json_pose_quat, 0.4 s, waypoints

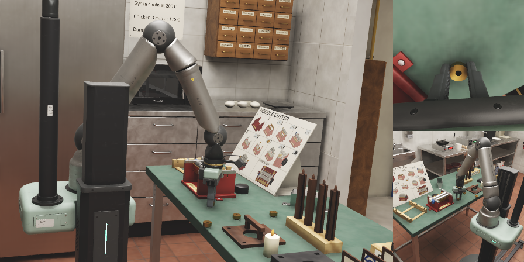R -76 -373 866, 0 -1 -100, -84 54 0, 23. Camera -1562 329 1407, 90 -38 -18, -38 -92 7
{"arm": {"position": [-0.076, -0.373, 0.866], "rotation": [0.003, 0.478, -0.878, 0.002], "gripper": 0.023}}

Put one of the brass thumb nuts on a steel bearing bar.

{"arm": {"position": [-0.075, -0.373, 0.879], "rotation": [0.001, 0.479, -0.878, 0.004], "gripper": 0.000}}
